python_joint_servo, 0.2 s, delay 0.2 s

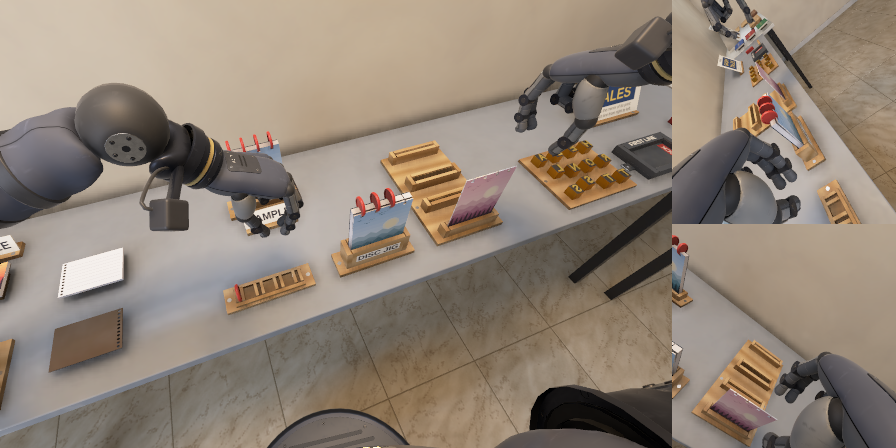R joints 2 86 24 125 86 -80 25, 429 -370 272, 1 0 -100, 99 16 1, 40, tips 15 19 125, 24 75 126, 6 74 125, -10 40 66, -21 39 60. L joints 77 39 -72 120 86 -66 0, 416 18 177, 1 -1 -100, -19 98 -1, 13, tips 15 -33 125, 24 -60 125, 6 -61 126, -10 -40 66, -21 -40 59. Torso joints 651. Base. Camera 123 -15 555, 59 -12 -80, -20 -98 0
right.servo_j([0.034, 1.506, 0.422, 2.180, 1.499, -1.393, 0.443])
right.gripper.move(0.040)
right.move_thumb(0.015, 0.019, 0.125)
right.move_index(0.024, 0.075, 0.126)
right.move_middle(0.006, 0.074, 0.125)
right.move_ring(-0.010, 0.040, 0.066)
right.move_little(-0.021, 0.039, 0.060)
left.servo_j([1.352, 0.682, -1.256, 2.099, 1.504, -1.147, 0.005])
left.gripper.move(0.013)
left.move_thumb(0.015, -0.033, 0.125)
left.move_index(0.024, -0.060, 0.125)
left.move_middle(0.006, -0.061, 0.126)
left.move_ring(-0.010, -0.040, 0.066)
left.move_little(-0.021, -0.040, 0.059)
torso.move(0.651)
base.move(0.000, 0.000, 0.000)

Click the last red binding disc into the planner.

right.servo_j([0.032, 1.504, 0.421, 2.181, 1.496, -1.393, 0.442])
right.move_thumb(0.015, 0.020, 0.125)
right.move_middle(0.006, 0.074, 0.126)
left.servo_j([1.174, 0.911, -1.279, 2.172, 1.482, -1.044, -0.214])
left.move_thumb(0.015, -0.032, 0.125)
left.move_middle(0.005, -0.062, 0.126)
torso.move(0.652)
